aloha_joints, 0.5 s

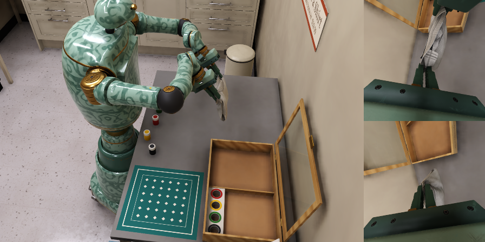R joints 107 23 -101 115 91 -105 40, 511 -67 275, 63 -8 -77, -78 0 -63, 6. L joints 73 33 -63 121 77 -104 13, 515 67 278, 62 -28 -73, -77 0 -64, 7. Torso joints 351. Base. Camera 497 -1171 1261, -9 69 -72, 99 11 -1
[1.266, 0.568, -1.101, 2.112, 1.338, -1.810, 0.226, 0.07, 1.875, 0.395, -1.760, 2.004, 1.589, -1.841, 0.705, 0.06, 0.351, 0.000, 0.000, 0.000]

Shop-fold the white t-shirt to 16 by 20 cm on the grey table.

[1.267, 0.566, -1.103, 2.116, 1.336, -1.816, 0.233, 0.04, 1.877, 0.399, -1.761, 2.011, 1.587, -1.842, 0.709, 0.04, 0.351, 0.001, 0.084, 0.000]
